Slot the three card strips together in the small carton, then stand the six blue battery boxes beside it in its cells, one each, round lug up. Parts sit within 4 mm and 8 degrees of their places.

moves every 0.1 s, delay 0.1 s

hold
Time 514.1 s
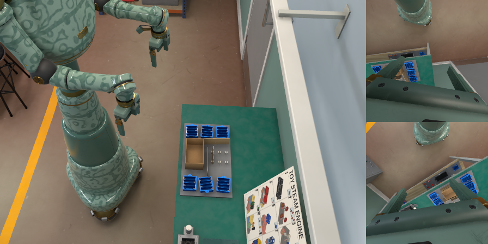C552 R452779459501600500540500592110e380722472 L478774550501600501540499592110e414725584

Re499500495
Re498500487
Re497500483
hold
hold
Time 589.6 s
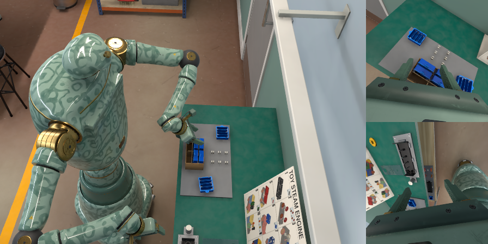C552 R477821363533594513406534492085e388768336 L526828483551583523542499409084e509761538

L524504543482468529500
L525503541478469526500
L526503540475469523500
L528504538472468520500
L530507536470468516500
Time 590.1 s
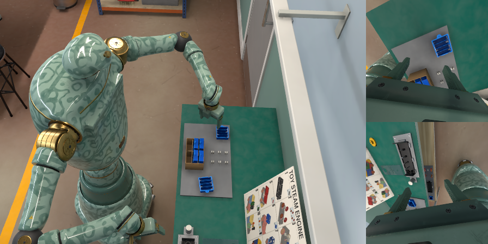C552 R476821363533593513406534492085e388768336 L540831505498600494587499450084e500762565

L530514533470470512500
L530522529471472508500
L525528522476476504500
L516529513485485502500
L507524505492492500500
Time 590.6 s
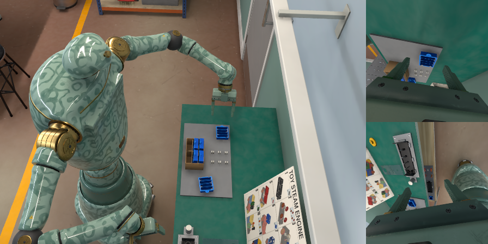C552 R477821363533594513406534492085e388768336 L554842519498585448600499495084e491772573

L502515499497497500500
L499508498
hold
hold
hold
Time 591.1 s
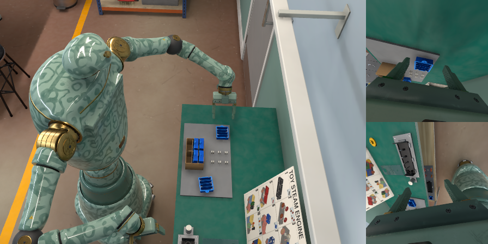C552 R477821363533594513406534492085e388768336 L555846519499584445600499497084e491774572

hold
L498502497500500500460
L497505495501500500460
L496511491501501500460
L497516488501501500480
L498517489
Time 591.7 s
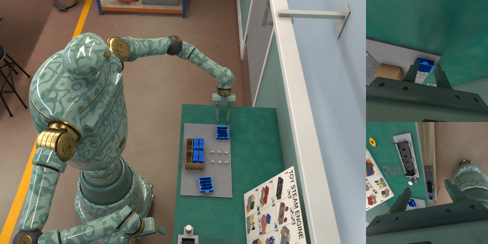C552 R476821363533594513406534492085e388768336 L553850516499584446600499497029e492777569

L498514491
L499508494
L500503497
L500500498
hold
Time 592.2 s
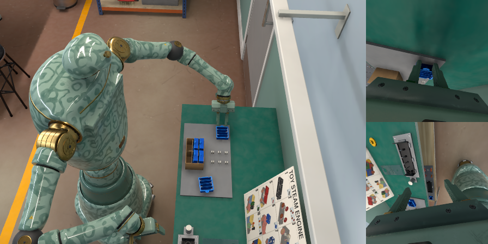C552 R477821363533594513406534492085e388768336 L553855512499584447600499497028e493779566

hold
L499499501500500500484
hold
L500500500
L500500500500500500495
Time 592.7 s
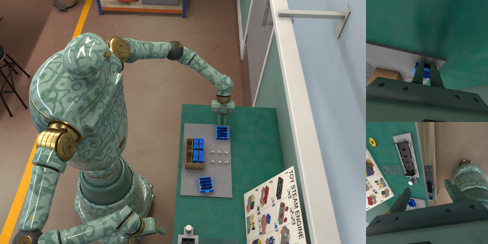C552 R476821363533594513406534492085e388768336 L553855512499585447600499497015e493779567

L500500500500500500495
L500500500500500500504
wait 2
L500495500
L500489500
L500475500e500484510
L499462499e500478514
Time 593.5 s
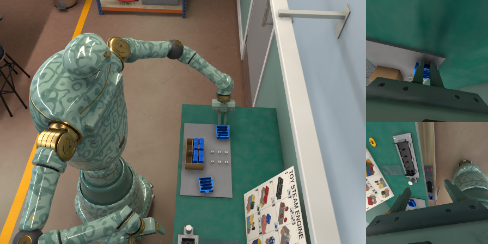C552 R477821363533594513406534492085e388768336 L553850512499585447600499497015e493776569

L496454498502503500500e500475514
L491453496506507500500
L483452490514515499500
L474453485521523497500
L469454482526528493500
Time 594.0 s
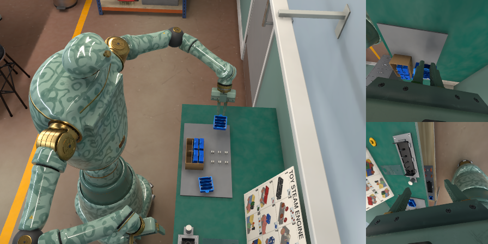C552 R477821363533594513406534492085e388768336 L546825508493593465597499476015e495762572

L468459482529531489500
L468470481529533485500
L470483479528532482500
L471491477525533479500
L473495476522533476500
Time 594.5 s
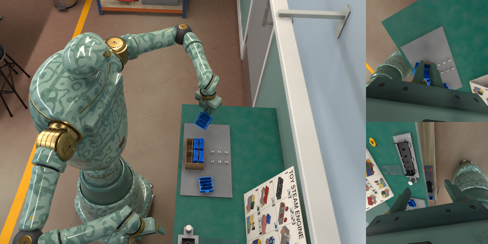C552 R477822363533594513406534492085e388768336 L530811497518597515567499425015e504751559

L474497475518532474500
L474497473515532472500
L474498471511531471500
L474500470507531471500
L478509475504525477500
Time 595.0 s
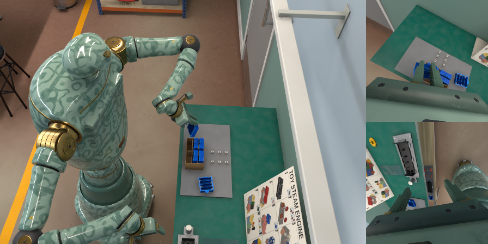C552 R476822363533594513406534492085e388768336 L516810482573568510513501401015e511750536

L483519482501518482500
L490524490500511490500
L496524496500505496500
L498518500
L499510500
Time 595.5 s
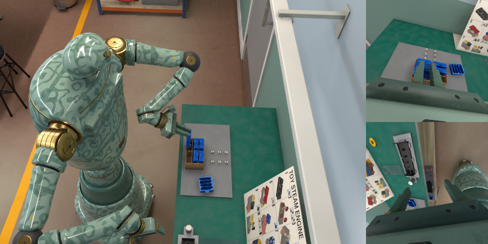C552 R477821363533594513406534492085e388768336 L512821477584553496494501400015e510761526

hold
hold
L500500501
hold
hold
L502500502
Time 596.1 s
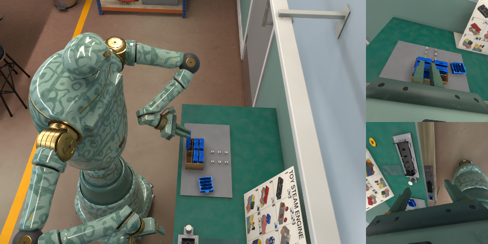C552 R476822363533594513406534492085e388768336 L511822477584554496495501400015e510761526

L503500503499499499500
L504501503
L503501502
L501501502
L500502501
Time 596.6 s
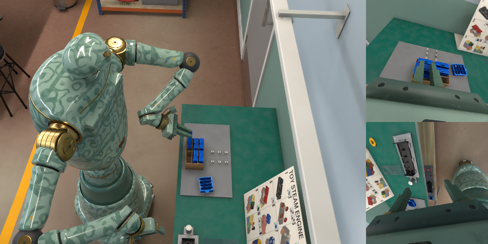C552 R476822363533594513406534492085e388768336 L513823478585553496495500400015e510761527

L500505500
L500507500
L500510500
L500514500
L499517500
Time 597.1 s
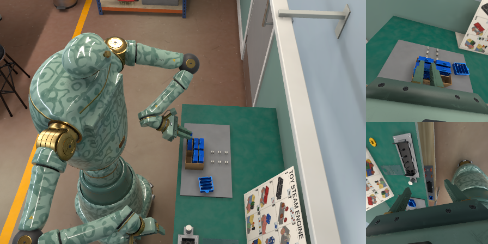C552 R476821363533594513406534492085e388768336 L513828478585553497496501400015e509764527

L499518500
L499517500499500501500e497511501
L500514500499500502500e497512507
L500510501500501502500e497511508
L500507500e498508507
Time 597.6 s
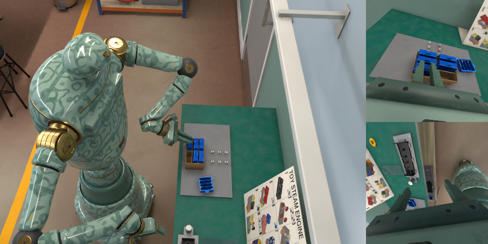C552 R476822363533594513406534492085e388768336 L513836478584555496495500400015e508771528

L500503500500500501500e498504504
hold
hold
hold
R502501503 L499499500500500500511
R507502508501500501500
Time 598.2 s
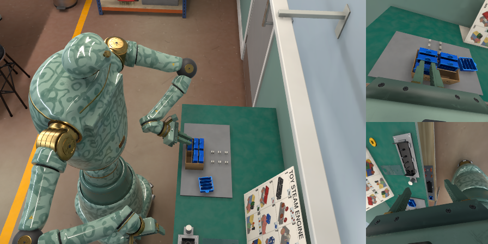C552 R477822363533594513406534492085e389768336 L513837478583555496495500400015e507772529

R519506517502499504500 L497494501
R531510527503499506500 L494488501
R540513537504498507500 L492483501
R544514542504498508500 L493480504500500502500
R546514544505498508500 L502482513501500507500
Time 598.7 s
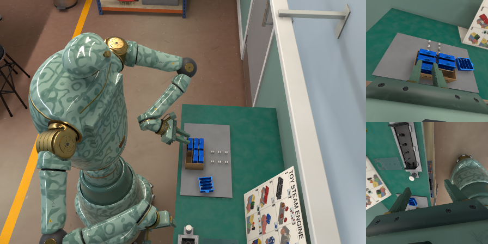C552 R491827376523595519404525492085e414786345 L511831478583556496495500400026e507771531

R547515544505498508500 L513485523501499513514
R547515543505499508500 L522483535502499521500
R547514543505499507500 L527479542502500526500
R546514543505499507500 L529476545501501529500
R544515541504499507500 L529475546501500529500
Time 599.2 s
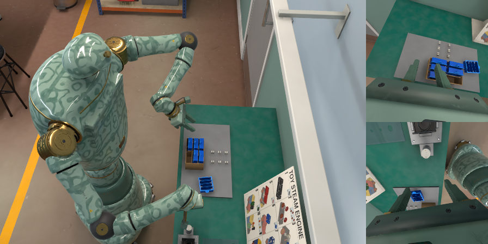C552 R517835400507596528401510490085e446790367 L520821495559581499496502400040e502745563

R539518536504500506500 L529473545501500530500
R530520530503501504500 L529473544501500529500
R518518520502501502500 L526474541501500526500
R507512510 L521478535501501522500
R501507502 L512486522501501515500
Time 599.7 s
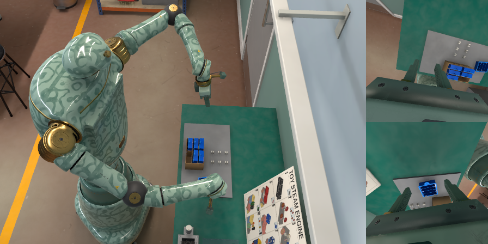C552 R532843417497594533401501489085e462786388 L535808519512599500496500400040e491736578

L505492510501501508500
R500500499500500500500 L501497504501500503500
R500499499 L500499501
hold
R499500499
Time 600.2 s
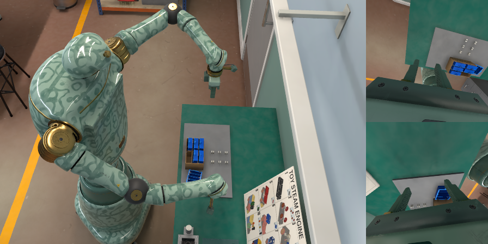C552 R533845417497594533401501489085e462786389 L538805523500600500495500400040e492736577

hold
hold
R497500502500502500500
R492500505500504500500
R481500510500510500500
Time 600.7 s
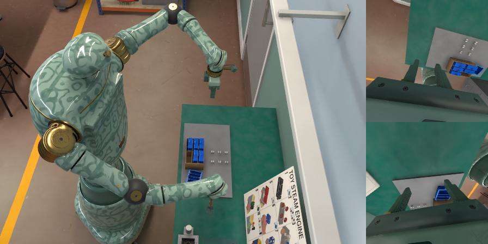C552 R532845417498594533400501491085e460788387 L538805523500600500495500400040e492736577

R471500514501515500500
R465500517501517501500
R466499518501517501500
R476500513501512501500e479515490
R487500507501506501500
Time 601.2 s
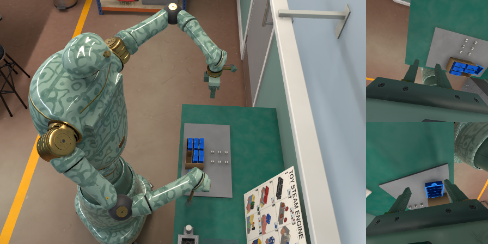C552 R517845425507594533402501518085e446799376 L538805523500600500495500400040e492736577

R495500503501503501500
hold
hold
hold
R500501501500499499460
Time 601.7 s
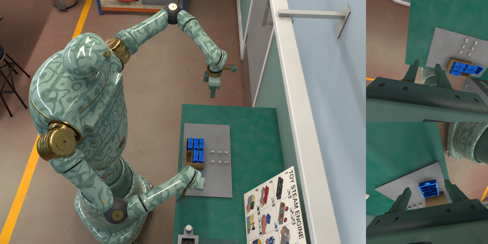C552 R515845426508594534403500522085e445800376 L538805523500600500495500400040e492736577

R501505502500499499460
R501512503500499500461
R501517505500499500500
R501517506
R501514506
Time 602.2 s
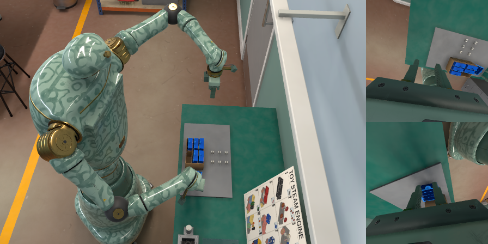C552 R515851428508594534402500521028e445802379 L538805523500600500495500400040e492736577

R501509504
R500503503
R500500501
hold
R500499500500500500484
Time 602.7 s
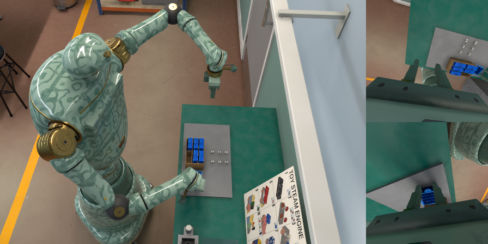C552 R516854429508594534402501521028e445802381 L538805523500600500495500400040e492736577

hold
hold
R500499500500500499494
hold
R499500500500500500500
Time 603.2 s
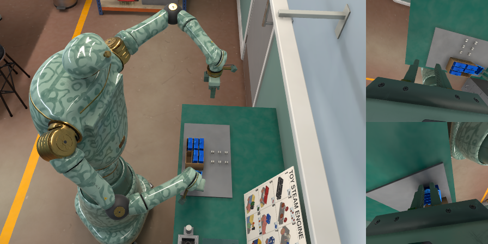C552 R516854429508594534402501521015e445803381 L538805523500600500495500400040e492736577

hold
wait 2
R500494500
R500486500
R500469500
R500454500
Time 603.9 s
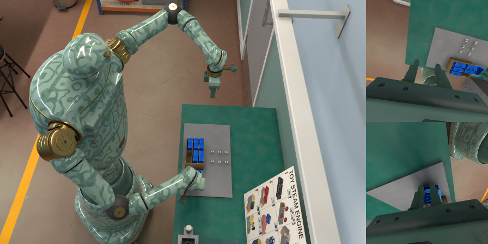C552 R516850430508594534402501521015e446800379 L538805523500600500495500400040e492736577

R500446500
R500447500
R499462500
R499479500
R500492500
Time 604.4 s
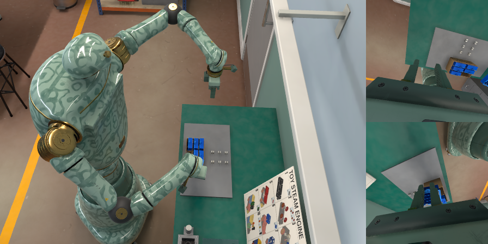C552 R516826429509594534402501521015e451791373 L538805523500600500495500400040e492736577

R500497500
hold
hold
R499499501498498500500
R498499503495494501500
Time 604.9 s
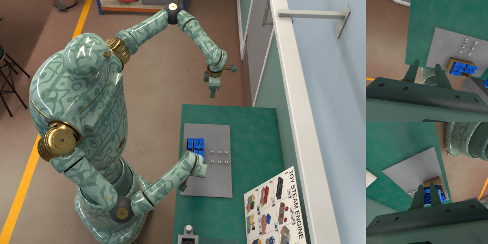C552 R516825430508594533402501520015e452790373 L538805523500600500495500400040e492736577

R495499507489486502500
R493499511482478501500
R492499515476472499500e525484526
R492498517472468497500e524484530
R494496518471465493500e520486530
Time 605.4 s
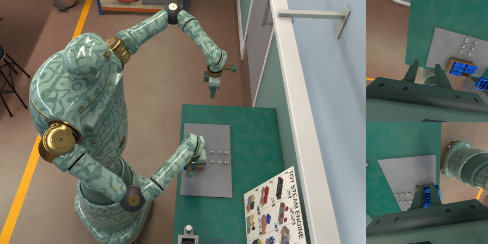C552 R512825436502600498403501476015e463783384 L538805523500600500495500400040e492736577

R496495518472465489500
R497495519474465485500
R498495521476464482500
R499494523480465479500
R499493525483465476500
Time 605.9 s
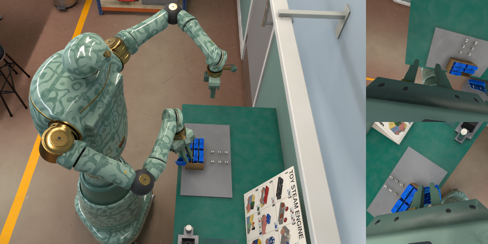C552 R511822447545583467439501420015e467782395 L538805523500600500495500400040e492736577

R499492527486466474500
R499492528489466473500
R499494524493471477500
R498498519497478482500e507483494
R499503511499487489500
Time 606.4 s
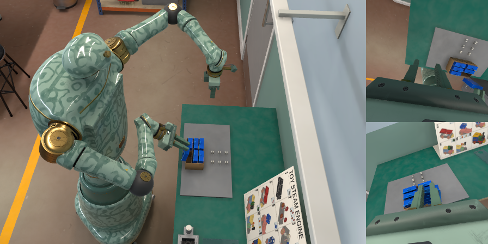C552 R510819460587548492491500400015e467779394 L538805523500600500495500400040e492736577

R500505505500495496500
R500504501
R500501500500500500500
hold
hold
R501500499500499496500
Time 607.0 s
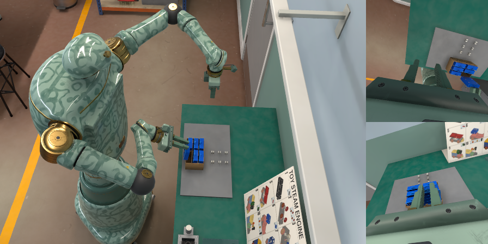C552 R510821462589545496496500400015e468778394 L538805523500600500495500400040e492736577

R503500498500499492500
R504500498500500491500
R503501499500500493500
R501503500499499496500
R500506500
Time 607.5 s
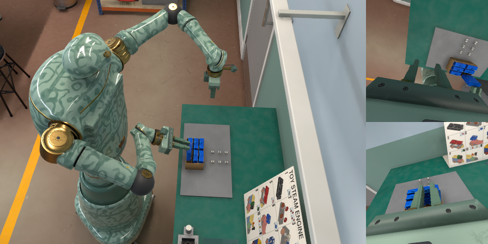C552 R512821461594534497497500400015e467780394 L538805523500600500495500400040e492736577

R500507500500500499500
R499508500
R499511500
R499514500
R500516499500500501500
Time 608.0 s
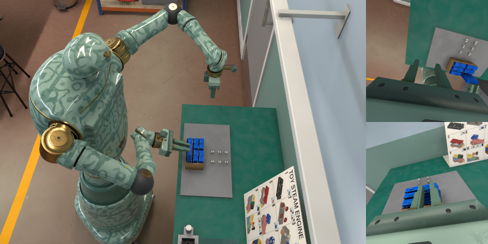C552 R512826461594533497497500400015e466783396 L538805523500600500495500400040e492736577

R500518499
R500517500500500501500
R499515500500500502500e500502505
R499510500e501499504
R500506500500500501500
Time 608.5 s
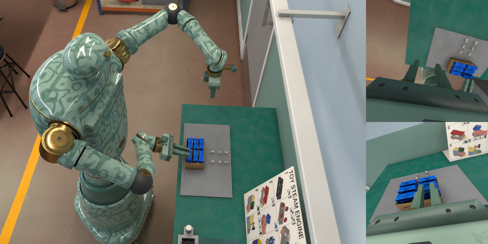C552 R512835461594535497497500400015e466784398 L538805523500600500495500400040e492736577

R500503500500500501500
hold
hold
R499499500500500500511
hold
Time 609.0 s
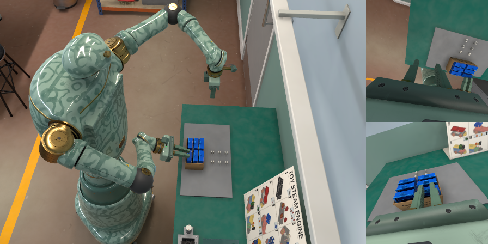C552 R512836461593536497497500400026e466784398 L538805523500600500495500400040e492736577

hold
hold
R498498500
R496493500
R492488500
R489483499
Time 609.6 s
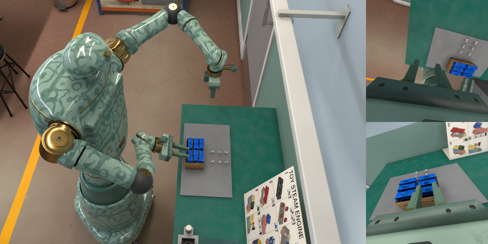C552 R510834461593536497497500400026e466784397 L538805523500600500495500400040e492736577

R490481495500500502500
R496483489500500506500
R501481480501500510540
R504475469501501515540
R504472465501501517540e502454461
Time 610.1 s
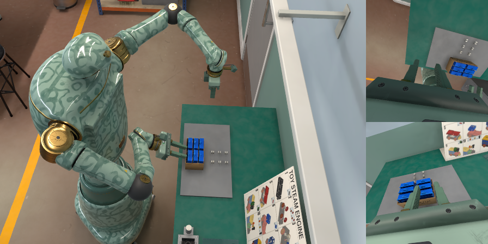C552 R508823452587549497497500400065e466775384 L538805523500600500495500400040e492736577

R503472467501500517515e498453464
R502478475501500513500
R501487486500500508500
R501495494
R501498498
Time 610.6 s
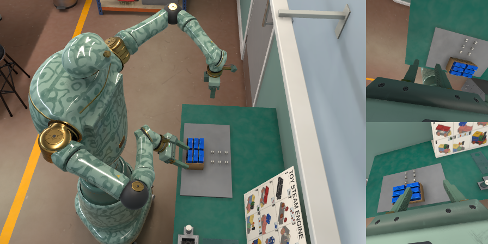C552 R510814441576565498497500400080e465760372 L538805523500600500495500400040e492736577

R500499499
hold
hold
hold
hold
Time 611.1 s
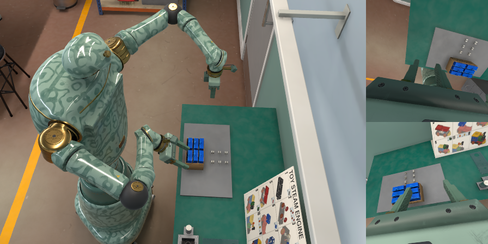C552 R510813441576565498497500400080e465760372 L538805523500600500495500400040e492736577

hold
hold
hold
hold
hold
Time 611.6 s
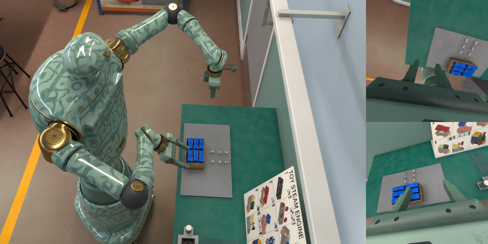C552 R510813441576565498497500400080e465760372 L538805523500600500495500400040e492736577

done
